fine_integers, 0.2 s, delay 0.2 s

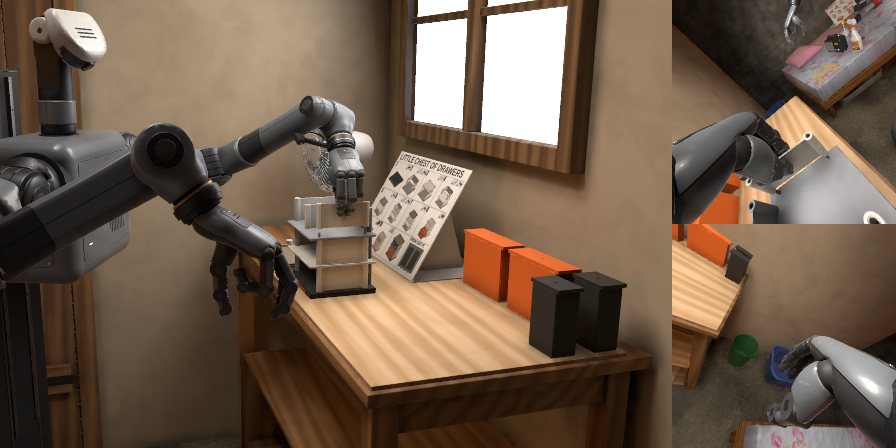R 480 -399 960, 0 0 -100, 100 0 0, 50, tips 17 14 124, 27 80 125, 6 80 125, -13 40 67. L 550 280 958, 2 -6 -100, -35 93 -7, 0, tips 16 -41 124, 24 -55 125, 6 -55 124, -13 -42 57. Base. Camera 656 -1287 1262, -7 97 -21, 100 8 1
47953,-39917,95969,-22204,-22215,31,5003,1664,1383,12389,2659,8030,12486,560,8044,12506,-1310,4028,6687,54956,28015,95752,-5630,30781,-1042,0,1631,-4138,12352,2420,-5497,12453,560,-5478,12408,-1349,-4209,5666,0,0,0

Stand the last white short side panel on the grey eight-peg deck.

47943,-39937,95964,-22202,-22215,27,4962,1655,1389,12392,2660,8015,12491,560,8017,12435,-1309,4005,6733,54825,28092,94104,-5838,30755,-948,0,2044,-6707,11129,2317,-4088,11828,560,-4315,11769,-1329,-4135,5746,2,3,1
